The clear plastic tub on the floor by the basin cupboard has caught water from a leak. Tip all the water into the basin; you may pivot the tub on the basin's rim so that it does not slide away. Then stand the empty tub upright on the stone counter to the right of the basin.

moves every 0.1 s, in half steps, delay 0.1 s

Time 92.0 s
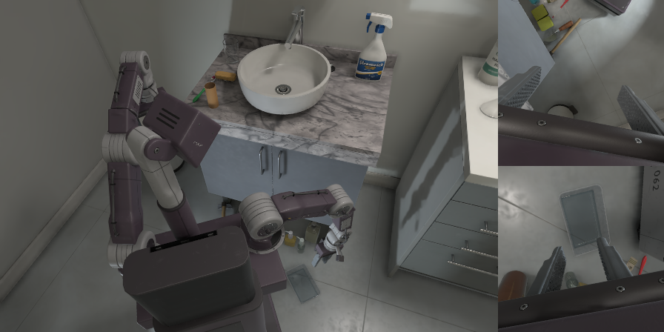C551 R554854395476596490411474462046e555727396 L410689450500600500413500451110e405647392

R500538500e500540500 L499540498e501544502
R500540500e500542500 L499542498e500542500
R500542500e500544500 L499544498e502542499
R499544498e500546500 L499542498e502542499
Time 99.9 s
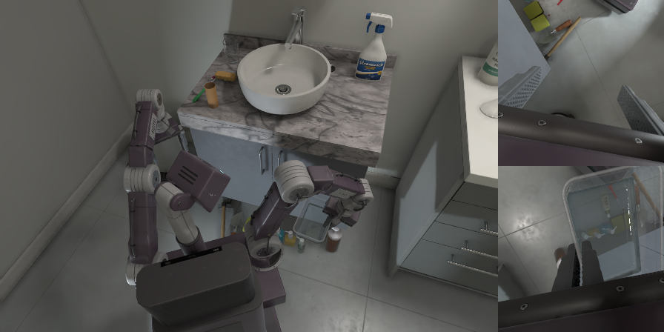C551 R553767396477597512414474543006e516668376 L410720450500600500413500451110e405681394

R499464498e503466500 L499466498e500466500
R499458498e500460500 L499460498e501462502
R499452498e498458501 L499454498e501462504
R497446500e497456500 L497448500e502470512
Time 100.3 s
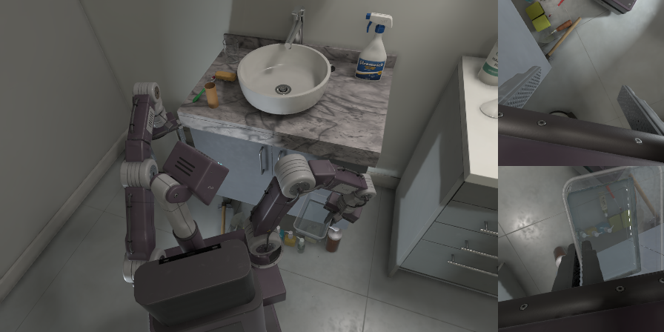C551 R553759396477596512414474543006e516659375 L409711450500600500413500451110e405673394

R497446500e497456500 L497448500e502470514
R500450500e500456500 L499452498e502464509
R500456500e501458502 L500458500e501458502
R499458498e501458502 L500460500e502456499
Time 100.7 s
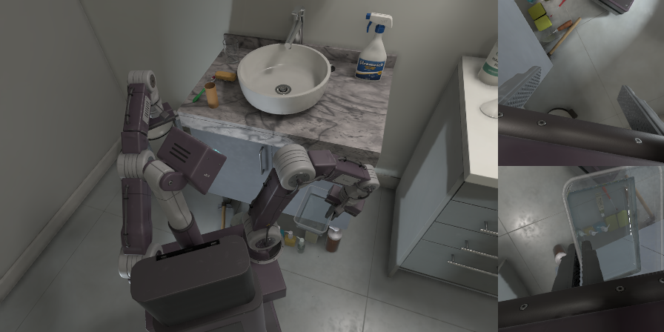C551 R553748396477596512414474543006e516649375 L409701450500600500413500451110e405665396

R497456500e500458500 L499458498e502456499
R499454498e500458500 L499456498e500458500
R499452498e500458500 L497456500e501460502
R499456498e500458500 L497458500e500458500
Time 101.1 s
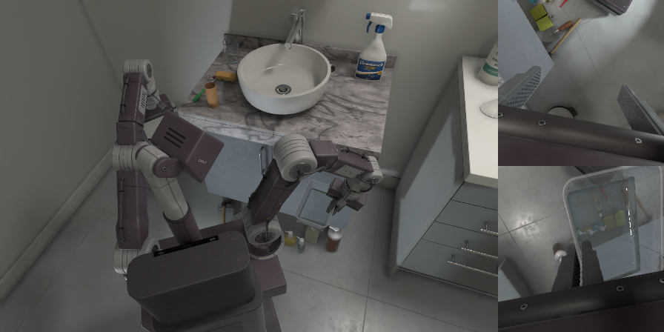C551 R553739396477596512414474543006e515640375 L410692450500600500413500451110e405656396

R497456500e500458500 L499456498e501460502
R497456500e501458502 L499458498e502458499
R499456498e501458502 L499460498e500456497
R499458498e503460500 L499460498e500456497
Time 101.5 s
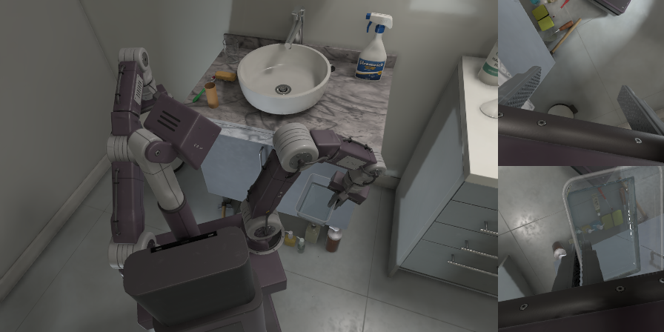C551 R553732396477596512414474543006e515634375 L410684450500600500413500451110e405649396

R499458498e501460502 L497458500e502458499
R498454501e500458500 L497456500e500462503
R500454500e500458500 L497456500e501460502
R499454498e500458500 L499458498e502456499
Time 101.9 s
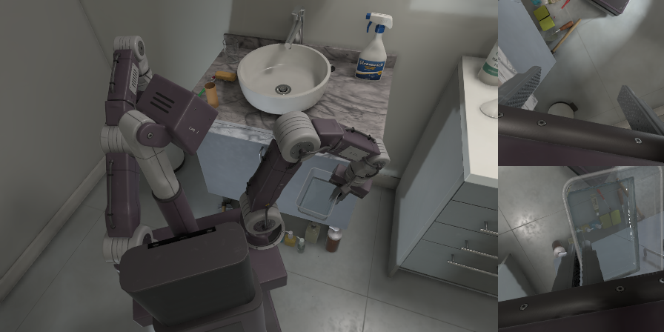C551 R553723396477596512414474543006e516625375 L409675450500600500413500451110e405641396

R499456498e500458500 L499458498e500454497
R497454500e500458500 L499456498e501458502
R497454500e500458500 L499456498e501458502
R499456498e500458500 L499458498e500456497
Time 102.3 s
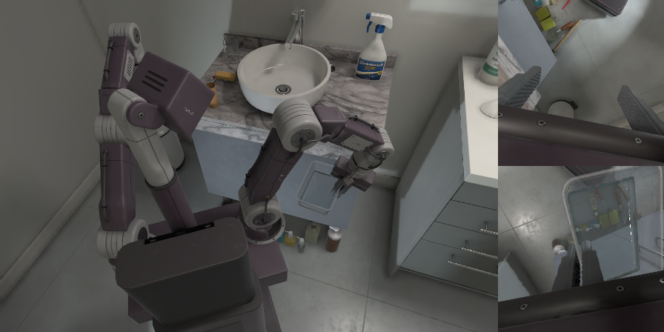C551 R553714396477596512414474543006e516616375 L410666450500600500413500451110e405631396

R499456498e500458500 L499456498e500458500
R499456498e501458502 L497458500e502456499
R499454498e500458500 L497458500e502456499
R499454498e500458500 L497456500e500458500
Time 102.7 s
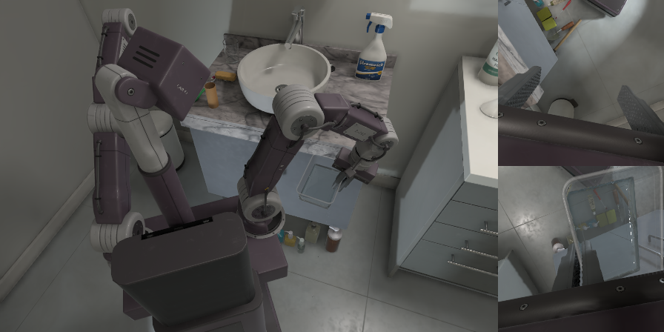C551 R553704396477596512414474543006e516604375 L410656450500600500413500451110e405620396

R497454500e500458500 L499456498e501458502
R497454500e500458500 L499458498e502456499
R499454498e500458500 L497456497e501458502
R499456498e500458500 L497456497e500458500
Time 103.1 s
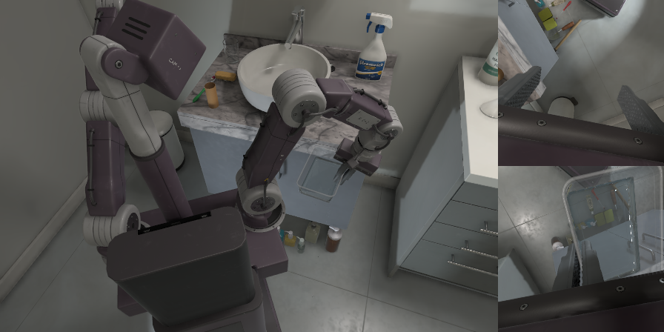C551 R553696396477596512414474543006e515597375 L410648450500600500413500451110e405613396

R499456498e500458500 L499458498e500458500
R497456500e501458502 L497458500e502458499
R499456498e501458502 L497458500e500458500
R499454498e500458500 L499456498e501458502
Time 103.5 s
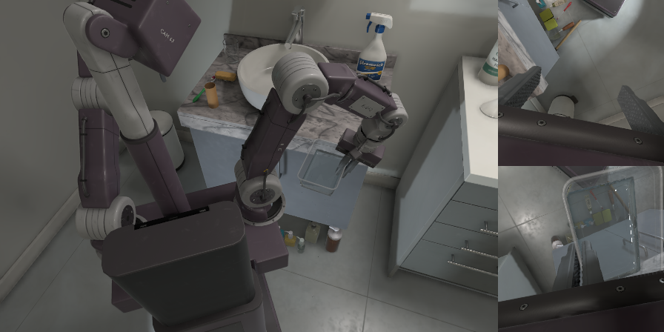C551 R553687396477596512414474543006e516589375 L410639450500600500413500451110e405604396

R499454498e500458500 L499456498e501458502
R497456500e501458502 L499460498e502454496
R497462500e504460502 L496466498e499448490
R499470498e507464502 L497470497e500448487
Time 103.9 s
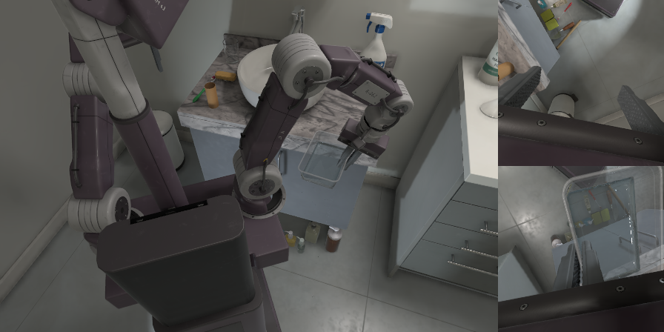C551 R553677396477596512414474543006e516577375 L410629450500600500413500451110e405592395

R499476498e504474502 L499476498e501464492
R499484498e501484502 L499486498e500482497
R497490500 Le500494500
L496496498
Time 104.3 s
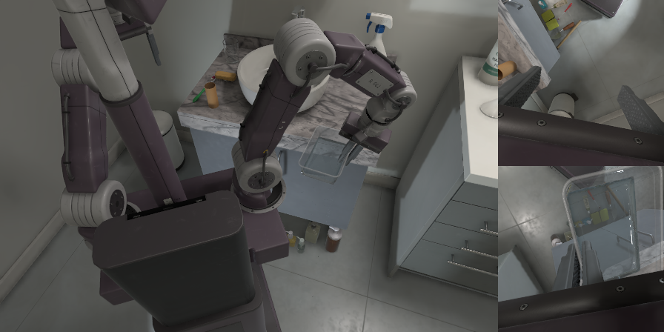C551 R553673396477596512414474543006e516574376 L410626450500600500413500451110e405587394

hold
hold
hold
R498494501
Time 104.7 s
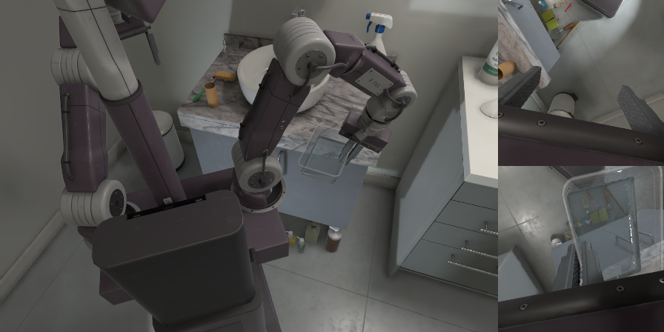C551 R553673396477596512414474543006e516574376 L409625450500600500413500451110e405587394

R496494508500502500500
R495490522500506500500
R494484536501508502500
R492478556501510502500
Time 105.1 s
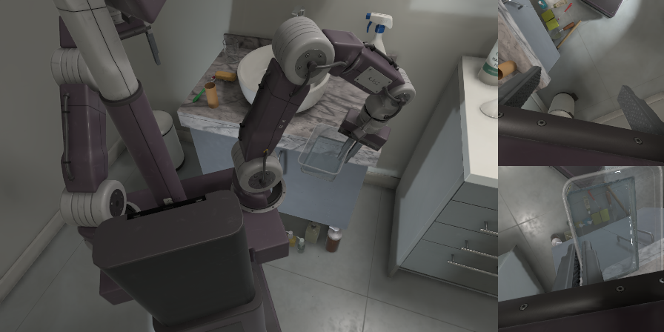C551 R553672398477597512415474545006e516573376 L409625450500600500413500451110e405587394

R489474574501514502500
R488470591501518502500
R487470600501520502500
R487472605503520500500
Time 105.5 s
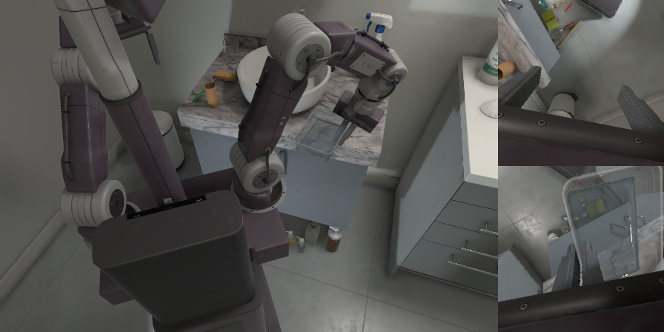C551 R551667416478597514421474555006e514574382 L409625450500600500413500451110e405587394

R488476610503520500500
R488480610503522500500
R488484610503522500500
R489486611503522500500
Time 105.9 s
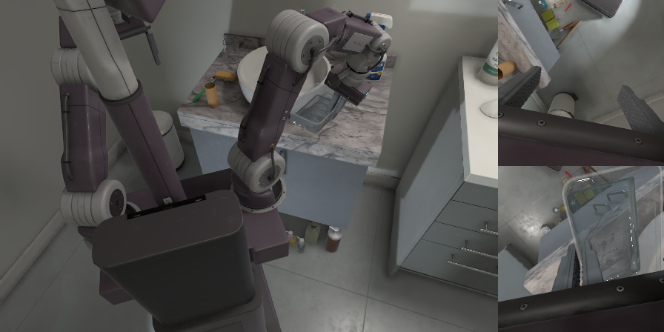C551 R549663436481597517429475565006e515575388 L409625450500600500413500451110e405587394

R489490611503522500500
R489492611504522499500
R491494607505522496500
R492494603505520491500
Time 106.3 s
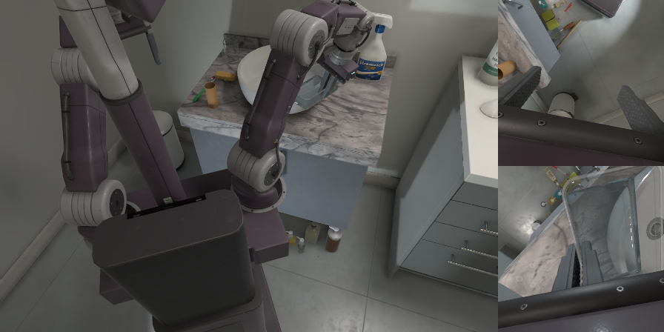C551 R547662460484597520440475576006e517580399 L409625450500600500413500451110e405587394

R494494599506520485500
R498494593506518479500
R500494587506518476500
R499494577505516475500
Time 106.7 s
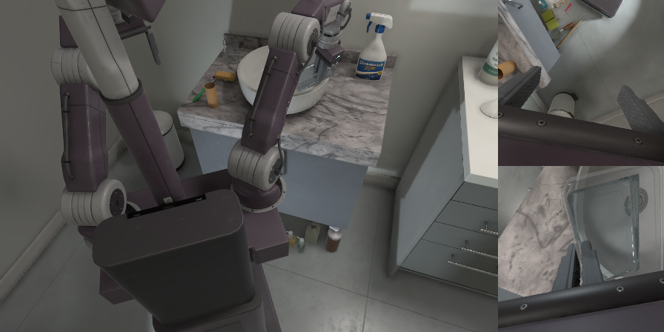C551 R546662481498597523449480584006e516586411 L409625450500600500413500451110e405587394

R500494568504514471500
R501494554502510472500
R501492538502506475500
R502494522503504479500
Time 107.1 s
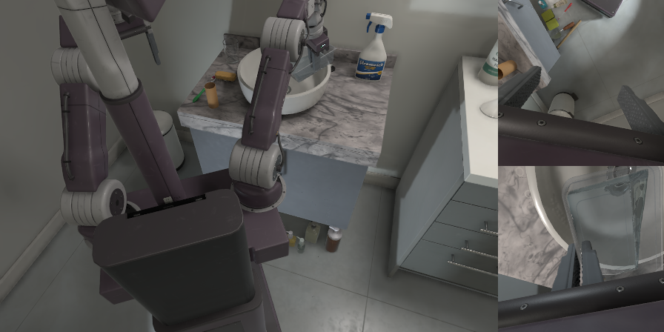C551 R546661496520595523455488588006e511593420 L409625450500600500413500451110e405587394

R503494510502502480500
R501494502500500482500
R499494498501500483500
R497492497500500484500
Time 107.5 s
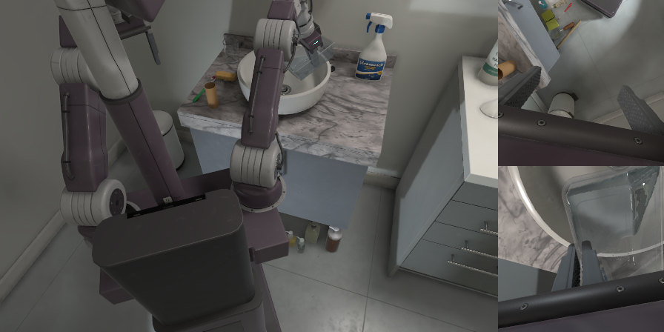C551 R546661500536590522455496589006e505593422 L409625450500600500413500451110e405587394

R497490497499500483500
R497490497500500484500
R496490498501498483500
R495490497501498483500
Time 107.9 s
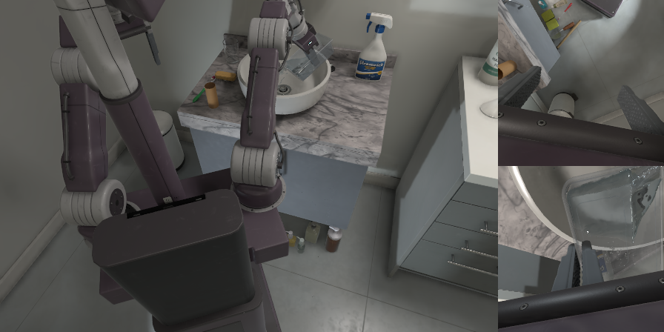C551 R546660500547585522455502589006e502592422 L409625450500600500413500451110e405587394

R495490497499500483500
R493488498499500483500
R492486499500500482500
R489486496500500479500
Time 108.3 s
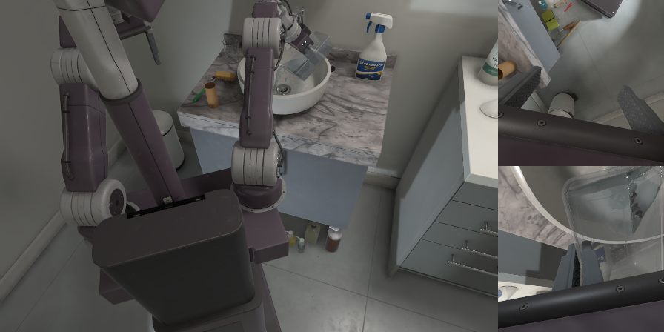C551 R545658500558578522456508589006e498592423 L409625450500600500413500451110e405587394

R488486495499500474500
R486484496499500474500
R486484499499500474500
R483484499499500474500
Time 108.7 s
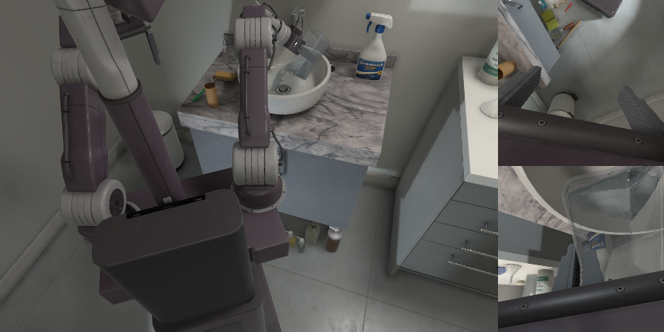C551 R543656499572567521458517589006e493593424 L409625450500600500413500451110e405587394

R482484497500500472500
R480482498498500470500
R477482498500500469500
R475482498499500467500
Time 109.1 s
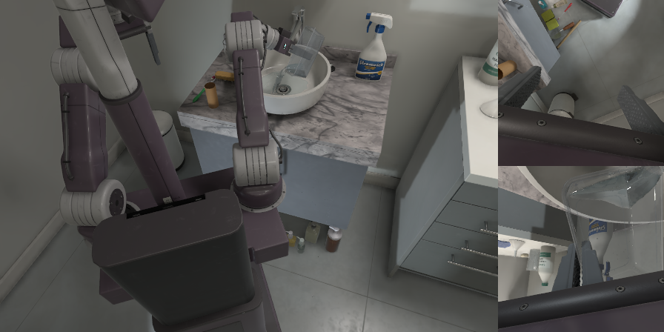C551 R539653500584550521463526589006e487597426 L409625450500600500413500451110e405587394

R472482498499500464500
R469478500499500464500
R467474499499500464500
R467472499499500464500
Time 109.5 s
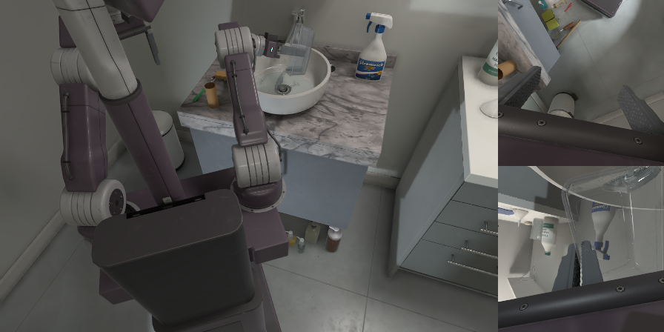C551 R534650500593530520469535589005e481602429 L409625450500600500413500451110e405587394

R465468498499500462500
R465466498499500464500
R469468497500500469500
R477474498501500476500
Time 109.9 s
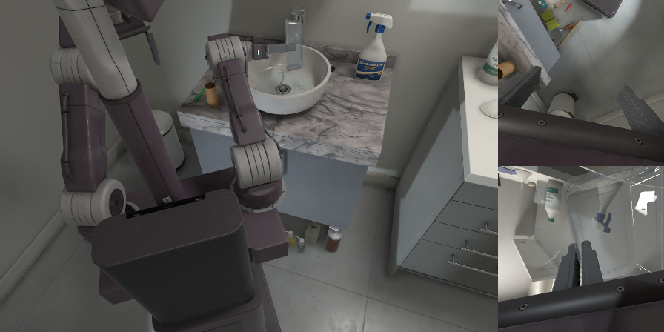C551 R527643500598505520479542588005e475609432 L409625450500600500413500451110e405587394

R483480499499500483500
R489488499499500490500
R495492497500500494500
hold
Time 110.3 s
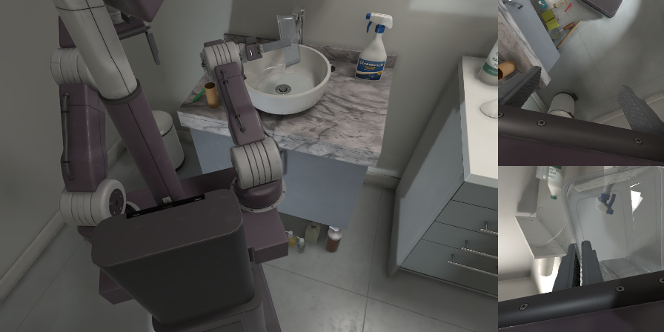C551 R523639500598492520485545588005e473613433 L409625450500600500413500451110e405587394

hold
hold
hold
hold
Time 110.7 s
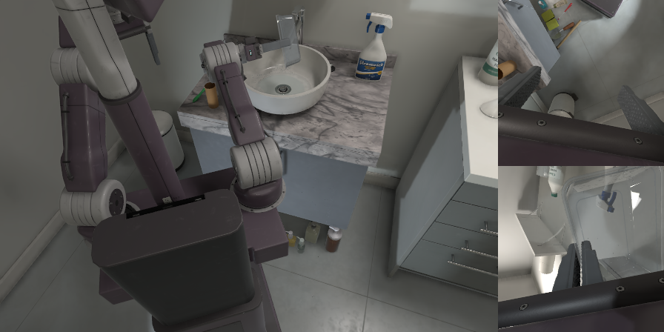C551 R523639500598491520486545588005e473613433 L409625450500600500413500451110e405587394

R502496496500502503500
R505494493501504507500
R509494489500504513500
R514492486501506520500
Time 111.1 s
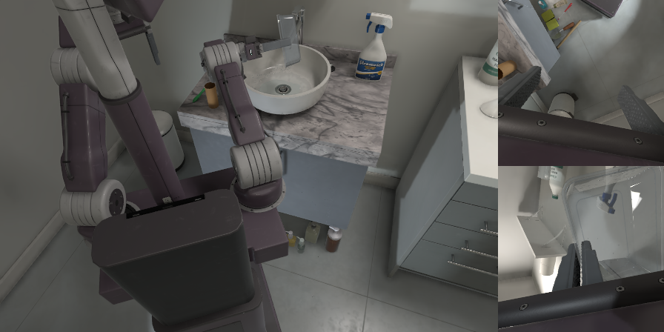C551 R524639500598495519486544588005e473611433 L409625450500600500413500451110e405587394

R519490482502510527500
R523490481504512533500
R526490478506514535500
R532494470506514535500
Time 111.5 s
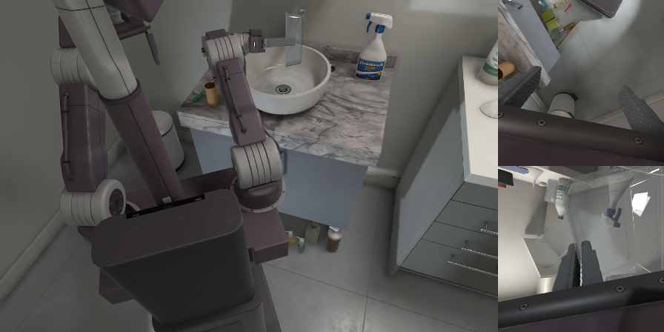C551 R527637497598512513483541590005e476606431 L409625450500600500413500451110e405587394

R537498466507514536500
R545504460507516536500
R551510455508516535500
R555514451508516535500
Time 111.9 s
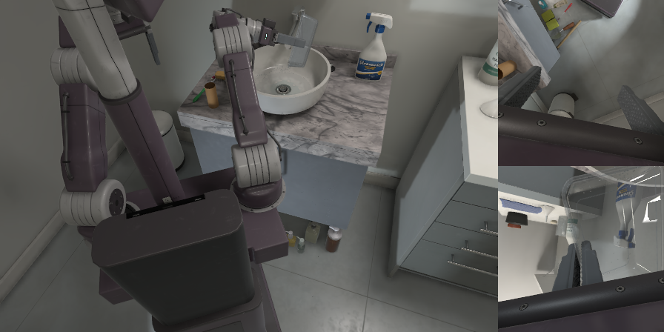C551 R537638489592540503484531594005e485595425 L409625450500600500413500451110e405587394

R558516448511518535500
R558518448511518535500
R557518447513518534500
R557518447514518532500
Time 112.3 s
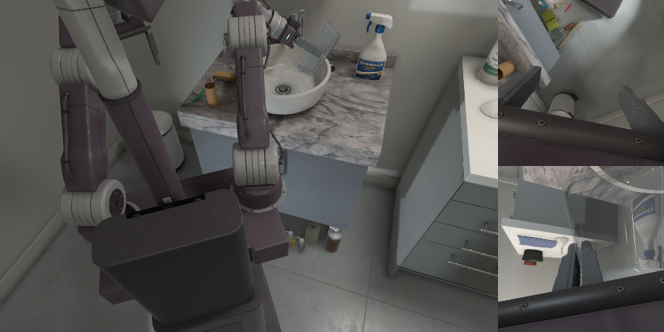C551 R548641480581559496489521597005e493589420 L409625450500600500413500451110e405587394

R557518450514516532500
R557518450516516531500
R555518451517518533500
R552522453519518531500
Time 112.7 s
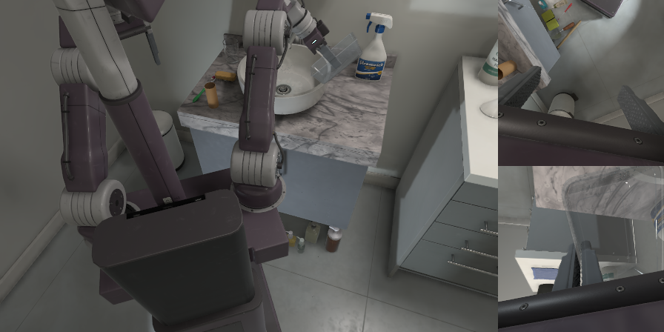C551 R560646470563577495497509600005e502584412 L409625450500600500413500451110e405587394

R549526456519516531500
R545532457519516529500
R539540462520516527500
R532550470520514527500
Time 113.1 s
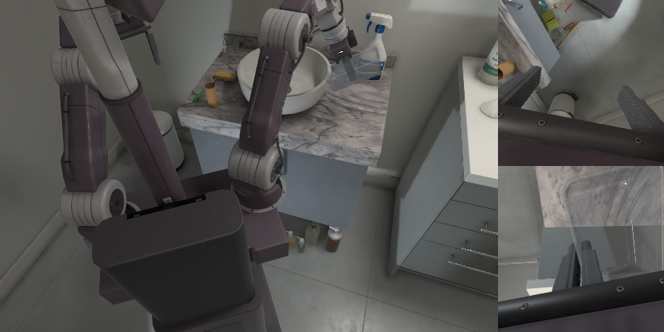C551 R572653460541591500511495599005e514582405 L409625450500600500413500451110e405587394

R526560475520514527500
R519570482521512525500
R511576485521512522500
R504582492518510519500
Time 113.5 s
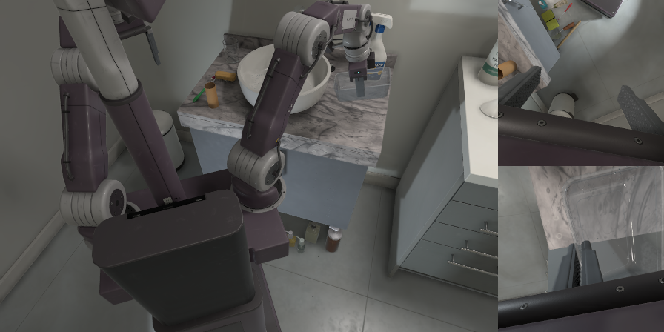C551 R578665456525596510521485597005e520583403 L409625450500600500413500451110e405587394

R497584497517508517500
R494584500514506514500
R494582500512506511500
R494572500509504508500
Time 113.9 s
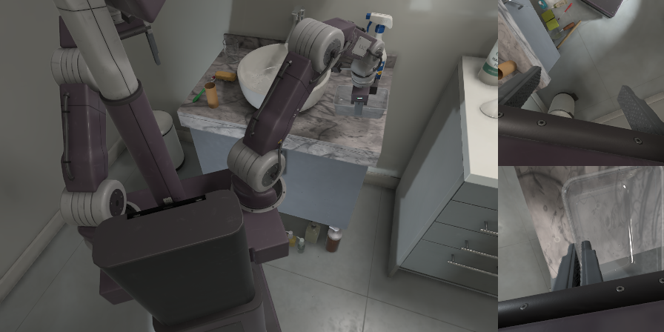C551 R578684455513597520530477593005e528588403 L409625450500600500413500451110e405587394

R496562501507504505500
R496546498503502503500
R496534498501500502500
R499520498
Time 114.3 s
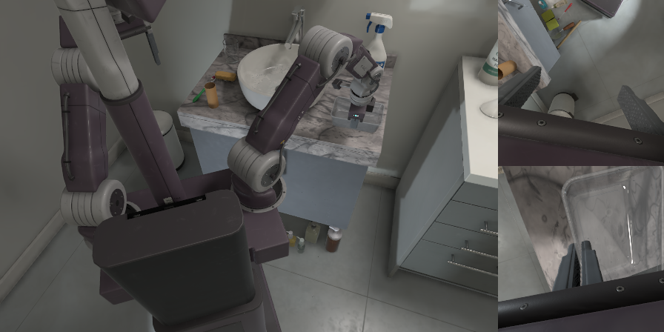C551 R577699456509597524534474591005e533594406 L409625450500600500413500451110e405587394

R499512498
R499504498
hold
R497502497
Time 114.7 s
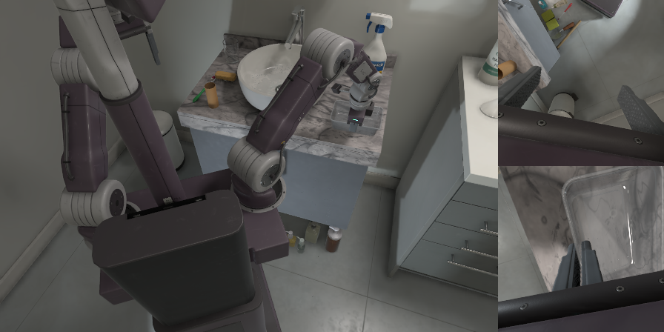C551 R577701456509596525533473590005e534595406 L409625450500600500413500451110e405587394

hold
hold
R497502497500500500540
hold
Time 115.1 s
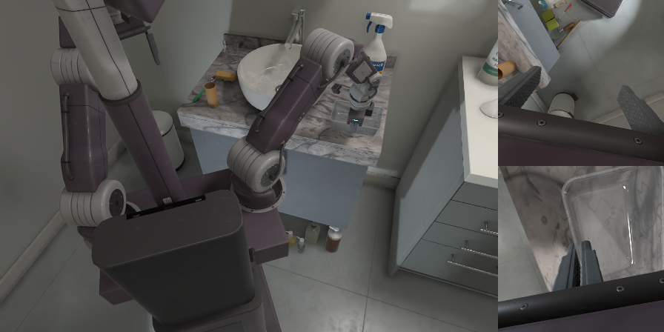C551 R577701456509596525533473590005e534595406 L409625450500600500413500451110e405587394

hold
hold
hold
hold
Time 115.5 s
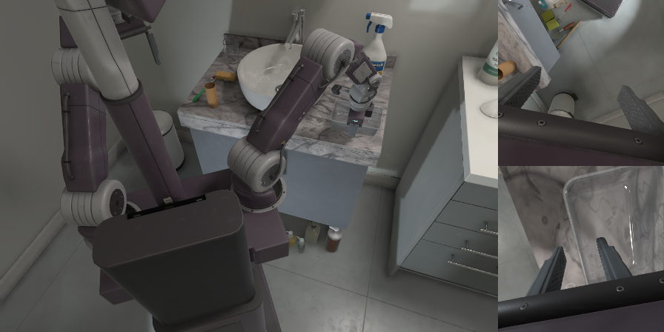C551 R577702456509596525534473590045e534595406 L410625450500600500413500451110e405587394

hold
R497492497
R498482494
R495468491
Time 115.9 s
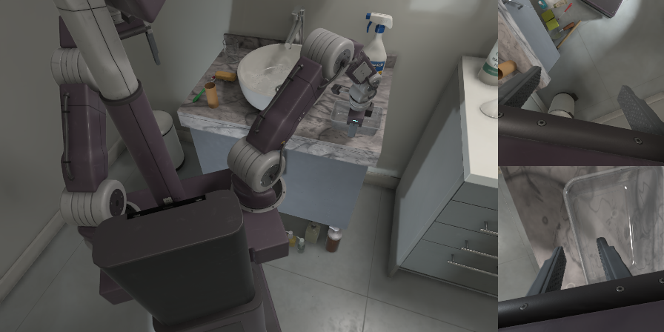C551 R577701456509596525533473590045e534595406 L409625450500600500413500451110e405587394

R494454487
R494438484
R493428480
R491418476
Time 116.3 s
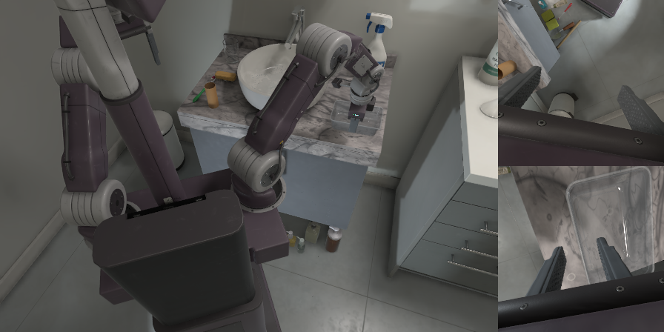C551 R576690453510596525533473590045e529587401 L409625450500600500413500451110e405587394

R491418476
R490426479
R494444484
R497466490
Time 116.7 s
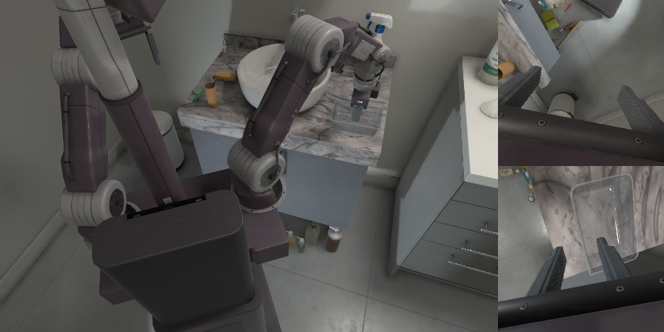C551 R574674449510596525533473590045e523581395 L409625450500600500413500451110e405587394

R499484496
R499494498
hold
hold
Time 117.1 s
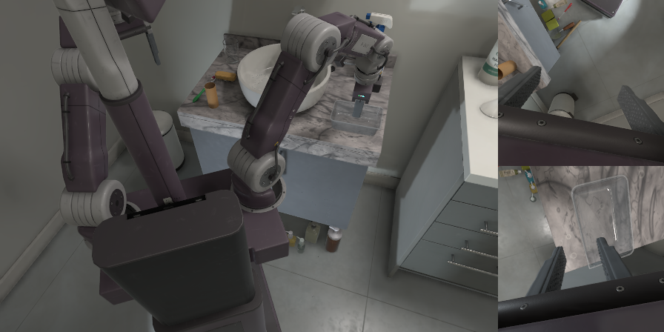C551 R574671448509596525534473590045e522580394 L409625450500600500413500451110e405587394

hold
hold
hold
hold
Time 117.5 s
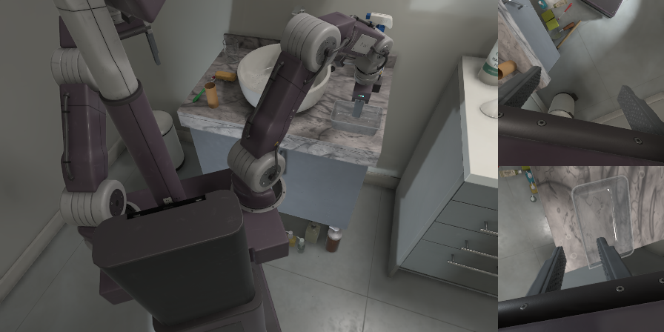C551 R574671448509596525533473590045e522580394 L409625450500600500413500451110e405587394

hold
hold
hold
hold
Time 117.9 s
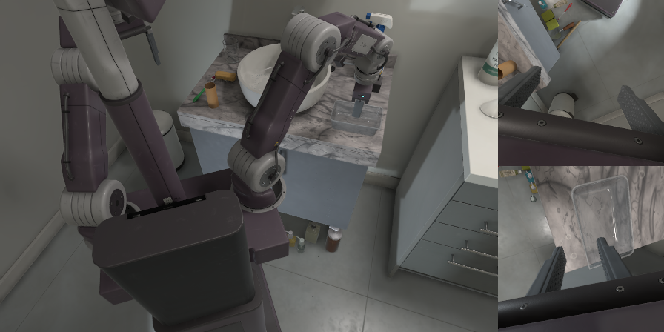C551 R574671448509596525533473590045e522580394 L409625450500600500413500451110e405587394

hold
hold
hold
hold
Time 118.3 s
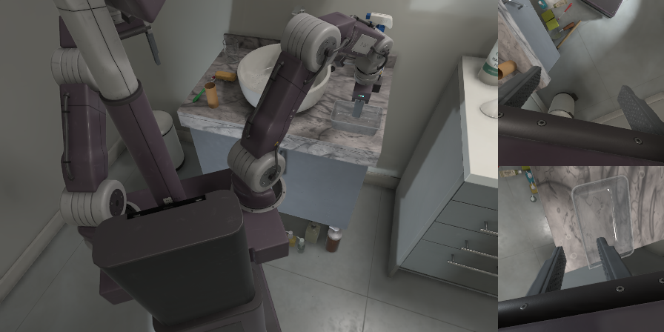C551 R574671448509596525533473590045e522580394 L409625450500600500413500451110e405587394

hold
hold
hold
hold
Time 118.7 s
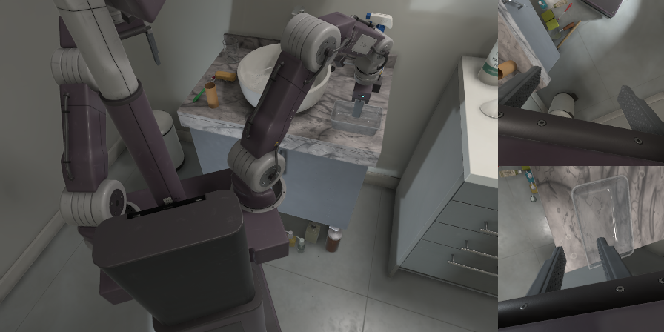C551 R574671448509596525533473590045e522580394 L409625450500600500413500451110e405587394

done
